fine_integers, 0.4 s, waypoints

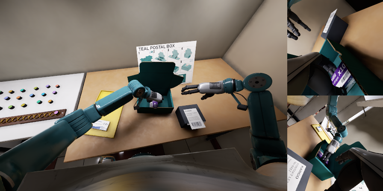R 396 -303 1001, 32 17 -93, 26 93 25, 96, tips 15 -12 123, 21 105 124, 4 106 126. L 457 -112 876, 32 -4 -95, 10 99 0, 44, tips 15 -15 125, 21 -75 125, 5 -75 125. Base. Head -6 54. Camera 121 -7 1416, 59 -6 -81, -10 -99 0
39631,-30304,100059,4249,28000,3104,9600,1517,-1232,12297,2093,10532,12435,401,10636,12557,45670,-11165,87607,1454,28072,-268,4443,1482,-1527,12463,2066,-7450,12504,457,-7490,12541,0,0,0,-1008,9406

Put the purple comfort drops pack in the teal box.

39635,-30308,100054,4249,28001,3104,9600,1515,-1274,12325,2101,10545,12441,409,10650,12584,45680,-11082,87233,1457,28156,-266,4906,1474,-1238,12459,2065,-7756,12500,453,-7780,12535,-4,2,1,-1014,9411
